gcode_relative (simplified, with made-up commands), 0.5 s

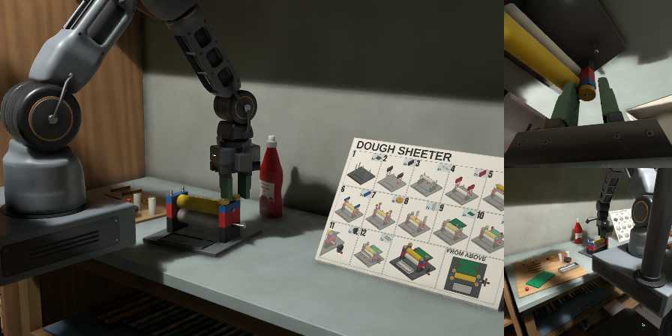R 454 -101 109, 0 0 -100, 94 -35 0, 30. Base. Camera -605 -1067 483, 74 64 -22, 66 -75 0

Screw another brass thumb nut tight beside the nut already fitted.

G91 G1 X0.0 Y0.0 Z0.0 A-0.1 B0.0 C56.7 S29.7
